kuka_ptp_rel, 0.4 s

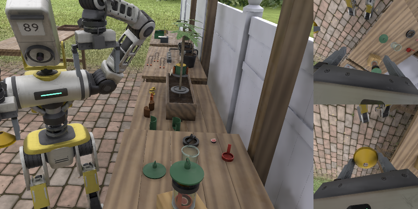R joints 148 44 -118 122 -48 84 -114, 311 -160 290, 0 0 -100, 0 100 0, 70. L joints 160 30 -114 89 148 -107 55, 311 139 468, 0 0 -100, 0 100 0, 110. Torso joints 432. Base. Camera 1068 -30 726, -80 40 -44, 43 90 3

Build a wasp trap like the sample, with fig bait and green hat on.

R: PTP_REL {A1 0.14, A2 0.28, A3 0.22, A4 0.39, A5 -0.02, A6 0.03, A7 -0.22}
R: GRIP(63.7)
L: PTP_REL {A1 0.28, A2 0.09, A3 0.11, A4 0.26, A5 0.14, A6 -0.05, A7 0.23}
SET_base({forward 105.7, left 9.2, turn_left 10.19})
